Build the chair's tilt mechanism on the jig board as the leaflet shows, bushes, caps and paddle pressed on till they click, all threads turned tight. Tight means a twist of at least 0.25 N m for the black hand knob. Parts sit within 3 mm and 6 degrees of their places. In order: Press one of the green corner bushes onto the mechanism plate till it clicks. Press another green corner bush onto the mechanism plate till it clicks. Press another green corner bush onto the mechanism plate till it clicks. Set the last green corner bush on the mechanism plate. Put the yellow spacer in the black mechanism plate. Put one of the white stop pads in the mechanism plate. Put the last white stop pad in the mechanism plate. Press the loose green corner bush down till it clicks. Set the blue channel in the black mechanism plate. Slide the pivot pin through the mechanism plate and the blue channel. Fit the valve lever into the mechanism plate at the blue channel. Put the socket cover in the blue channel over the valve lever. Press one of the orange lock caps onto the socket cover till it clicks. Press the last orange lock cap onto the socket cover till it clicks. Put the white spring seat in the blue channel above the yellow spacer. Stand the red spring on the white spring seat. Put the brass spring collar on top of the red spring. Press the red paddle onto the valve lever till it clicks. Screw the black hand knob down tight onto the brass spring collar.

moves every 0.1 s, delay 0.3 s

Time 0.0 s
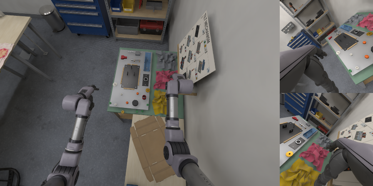C568 R555688341500600500509500600096t515488623i526605624m505606625r484606622l460602603e539642238 L422691318500600500491500400096t515512623i526395624m505394625r484394622l460398603e421649214 E506569

hold
B501501499
B502505498
B504511496
B506517494
B508521491
B510526489
B512531487
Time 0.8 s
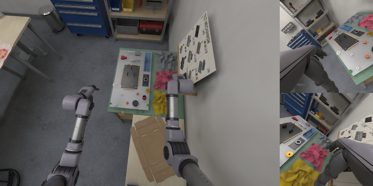C568 R555688341500600500509500600096t515488623i526605624m505606625r484606622l460602603e538642238 L422691319500600500491500400096t515512623i526395624m505394625r484394622l460398603e420649214 E506569

B513536486
B515541484
B517545482
B519548480
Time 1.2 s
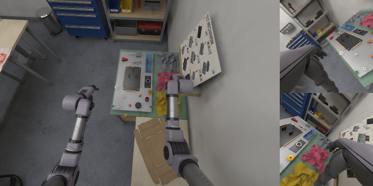C569 R556688337500600500511500599096t515488623i526605624m505606625r484606622l460602603e538642235 L423691316500600500489500401096t515512623i526395624m505394625r484394622l460398603e420648212 E506569

B521552478
B522556477
B522558476
B524561475
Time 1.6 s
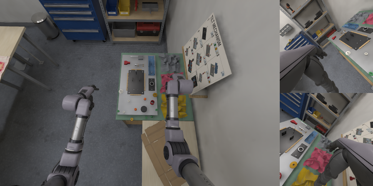C568 R553689340500600500510500599096t515488623i526605624m505606625r484606622l460602603e535643237 L419692319500600500490500401096t515512623i526395624m505394625r484394622l460398603e417650214 E506569

B525563474
B526565474
B526567473
B527569472
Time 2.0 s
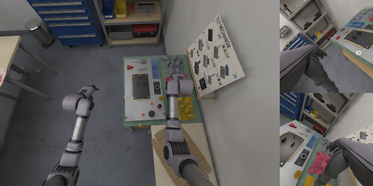C569 R557688342500600500511500599096t515488623i526605624m505606625r484606622l460602603e539642240 L423691321500600500489500401096t515512623i526395624m505394625r484394622l460398603e421649217 E506569

B528570471
B528570471
B527568472
B527568472
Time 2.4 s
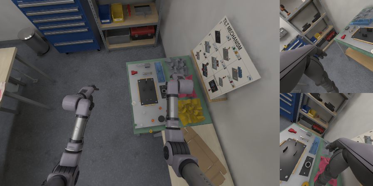C569 R554690341500600500511500599096t515488623i526605624m505606625r484606622l460602603e535644239 L420693321500600500489500401096t515512623i526395624m505394625r484394622l460398603e418651217 E506569

B526567473
B526566473
B525564474
B525563474
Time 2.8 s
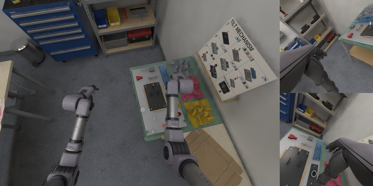C568 R554689342500600500512500599096t515488623i526605624m505606625r484606622l460602603e534643240 L420692324500600500488500401096t515512623i526395624m505394625r484394622l460398603e416650219 E506569

B523560475
B523558476
B521553478
B520550480
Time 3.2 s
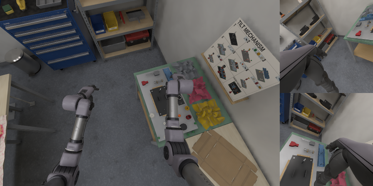C569 R557694342500600500510500599096t515488623i526605624m505606625r484606622l460602603e539648239 L423696321500600500490500401096t515512623i526395624m505394625r484394622l460398603e422654216 E506569

B518547481
B516543482
B514538484
B513533487
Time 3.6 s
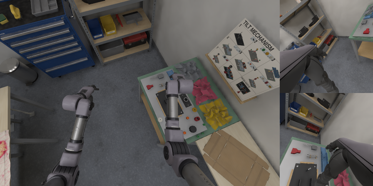C569 R555689342500600500511500599096t515488623i526605624m505606625r484606622l460602603e536643239 L421692321500600500489500401096t515512623i526395624m505394625r484394622l460398603e418650216 E506569

B511529488
B509524490
B507519492
B505514494
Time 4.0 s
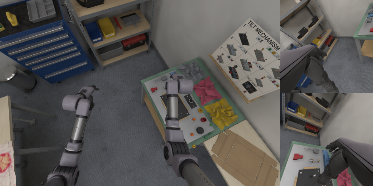C569 R551691339500600500510500599096t515488623i526605624m505606625r484606622l460602603e533645236 L418694318500600500490500401096t515512623i526395624m505394625r484394622l460398603e415651213 E506569

B503509497
hold
hold
hold
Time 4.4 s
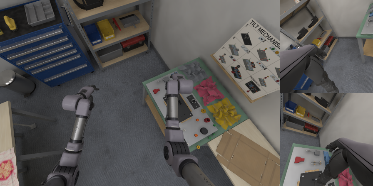C569 R557690338500600500510500599096t515488623i526605624m505606625r484606622l460602603e539644235 L423693317500600500490500401096t515512623i526395624m505394625r484394622l460398603e421651212 E506569

hold
hold
R506498486
R513495471
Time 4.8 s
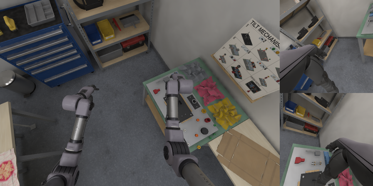C569 R557692340500600500509500600096t515488623i526605624m505606625r484606622l460602603e540646237 L424695317500600500491500400096t515512623i526395624m505394625r484394622l460398603e422653213 E506569

R519494458
R521493455
R523492453
R523492452
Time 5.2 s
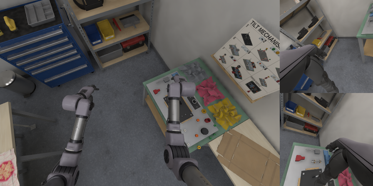C569 R560691334500600500509500600096t515488623i526605624m505606625r484606622l460602603e541649231 L423695317500600500491500400096t515512623i526395624m505394625r484394622l460398603e422653213 E506569

R522492452
R522492452
R523492452
R523493453
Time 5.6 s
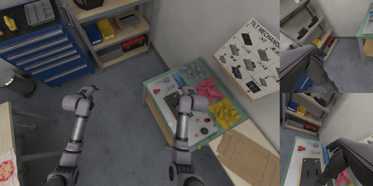C569 R569687314500600501509499600096t515488623i526605624m505606625r484606622l460602603e547654213 L423695317500600500491500400096t515512623i526395624m505394625r484394622l460398603e422653213 E506569

R520493458
R516494466
R509497481
R503499493
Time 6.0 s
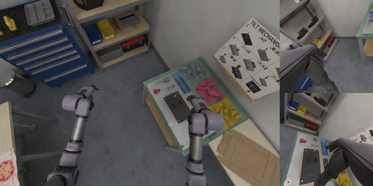C569 R579684293500600500509500600096t515488623i526605624m505606625r484606622l460602603e561655192 L423695317500600500491500400096t515512623i526395624m505394625r484394622l460398603e422653213 E506569

hold
hold
hold
R500504500e500504501 L500504500e500504500
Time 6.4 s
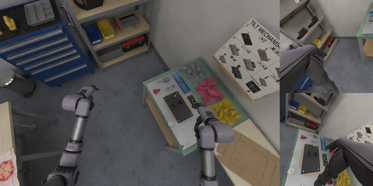C569 R583680281500600500510500599096t515488623i526605624m505606625r484606622l460602603e570649178 L424693316500600500490500401096t515512623i526395624m505394625r484394622l460398603e422651212 E506569

R500510500e500510501 L500510500e500510500
R500517500e500517500 L500517500e500517500
R500522500e499520500 L500522500e500520500
R500526500e498521500 L500525500e501521500
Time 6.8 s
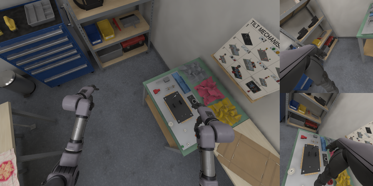C569 R583683283500600500509500600096t515488623i526605624m505606625r484606622l460602603e571652181 L423696317500600500491500400096t515512623i526395624m505394625r484394622l460398603e423653213 E506569

R500525500e498521500 L500525500e501521500
R500521500e500520500 L500521500e500520500
R500520500e500520500 L500520500e500520500
R500519500e500520500 L500519500e500520500
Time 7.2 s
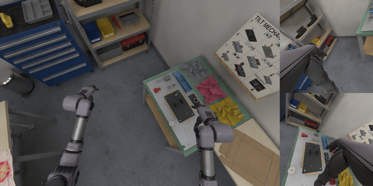C568 R583682283500600500511500599096t515488623i526605624m505606625r484606622l460602603e568650181 L423695319500600500489500401096t515512623i526395624m505394625r484394622l460398603e421652215 E506569

R500520500e500521500 L500520500e500521500
R500520500e500521500 L500520500e500521500
R500520500e500521500 L500520500e500521500
R500521500e500521500 L500521500e500521500
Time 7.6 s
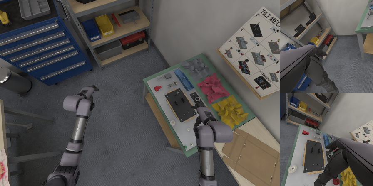C569 R585683283500600500511500599096t515488623i526605624m505606625r484606622l460602603e570650180 L425696319500600500489500401096t515512623i526395624m505394625r484394622l460398603e423652215 E506569

R500520500e500521500 L500520500e500521500
R500515500e502520501 L500515500e499520500
R500509500e502515501 L500508500e498515500
hold
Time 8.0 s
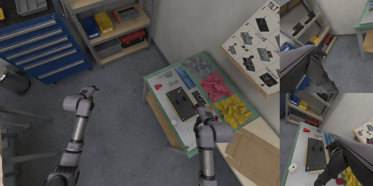C569 R583680283500600500509500600096t515488623i526605624m505606625r484606622l460602603e570647181 L423693317500600500491500400096t515512623i526395624m505394625r484394622l460398603e423649212 E506569

hold
hold
hold
L500501500
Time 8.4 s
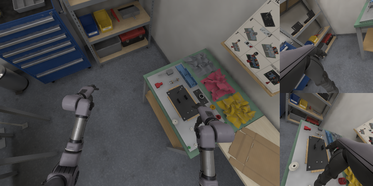C568 R578682285500600500510500599096t515488623i526605624m505606625r484606622l460602603e565652183 L419695320500600500490500400096t515512623i526395624m505394625r484394622l460398603e417653216 E506569

R500500500
Rr501494501l500499500
Rr503467498l504482506
Rr505439474l510452499
Rr504444453l512438474
Rr502469450l508457454
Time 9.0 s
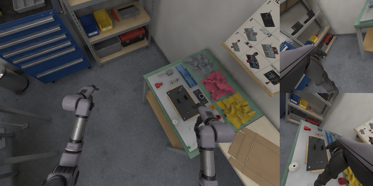C568 R578683285500600500510500599096t515488623i526605624m505606625r484605622l460602603e565652183 L419695320500600500490500400096t515512623i526395624m505394625r484394622l460398603e417653216 E506569

Rr500492469l503483458
Rr500499488
Rr500500495
Rl500500498 E493499
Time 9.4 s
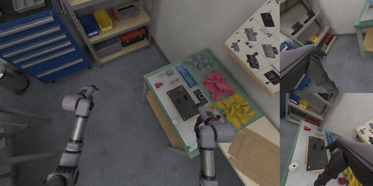C568 R578683285500600500510500599096t515488623i526605624m505606625r489541580l473538582e565652183 L419695320500600500490500400096t515512623i526395624m505394625r484394622l460398603e417653216 E506569

E471494
E439487
E407480
E387476
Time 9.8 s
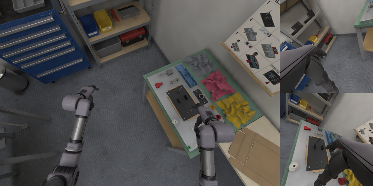C568 R578683285500600500510500600096t515488623i526605624m505606625r489540566l473537560e565652183 L419695320500600500490500400096t515512623i526395624m505394625r484394622l460398603e417653216 E505569

E383475
E397478
E428485
hold
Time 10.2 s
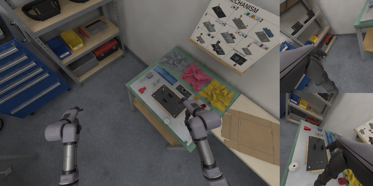C565 R566681304500600500482500598096t515488623i526605624m505606625r489540566l473538560e582650202 L403693293500600500518500402096t515512623i526395624m505394625r484394622l460398603e430651192 E486565

hold
hold
hold
hold
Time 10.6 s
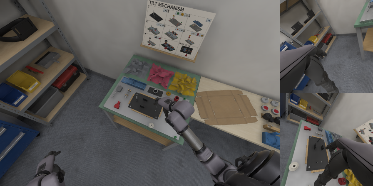C560 R532681320500600500445500583096t515488623i526605624m505606625r489540566l473538560e587650233 L386694246500600500555500417096t515512623i526395624m505394625r484394622l460398603e451652164 E466560

hold
R501501499
R506504493t500503501i500497501m500496500
R512508487t500507501i499493501m500493500
R516513482501500501500t500510501i499490501m500490500
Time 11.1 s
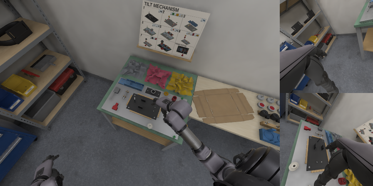C560 R529681321500600500442500581096t515488623i526605624m505606625r489540566l473538560e586650235 L386694242500600500558500419096t515512623i526395624m505394625r484394622l460398603e453652163 E464560

R518516479t500511501i499490500m500489500
R519518477501500501500t500511500i499490500m500489500
R520520477501500501500t500511500i499490500m500489500
R521521476501500501500t500511500i499489500m500489500
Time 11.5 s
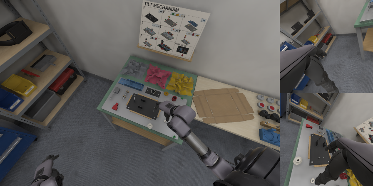C560 R534685315499600501442499581086t515496624i525596626m505598625r489540566l473538560e593647230 L386694242500600500558500419096t515512623i526395624m505394625r484394622l460398603e453652163 E464560

R521521476t500511500i499490500m500489500
R521521476501500501500t500511500i499490500m500489500
R520520477502500501500t500510500i499490500m500489500
R520520477t500509500i500495500m500495500
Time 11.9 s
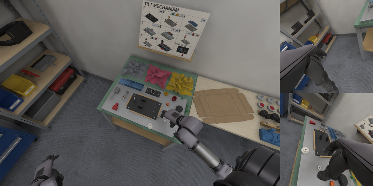C560 R543694305498600502442497581059t515509625i524583626m505584625r489540566l473538560e603640219 L386694242500600500558500419096t515512623i526395624m505394625r484394622l460398603e453652163 E464560

R519520477t500502500i499494500m500495500
R518518480501500501500t500503500m500496500
R516518482t500503499i500496499m500497499
R513515486t501518496i499491498m500492498r500500498l500500498
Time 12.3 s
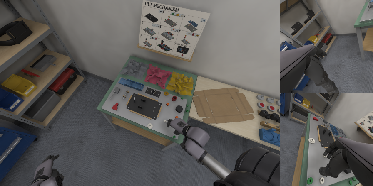C560 R552702295497600504442495581037t515521625i523573626m505573625r489540566l473538560e610632210 L386694242500600500558500419096t515512623i526395624m505394625r484394622l460398603e453652163 E464560

R509513489501500500500t500502500i500499500m500499500r500500501l500500499
R505507494t500506499i500497500m500497500r500500499
Rt499493502i500504501m500503501r500500501l500500501
hold
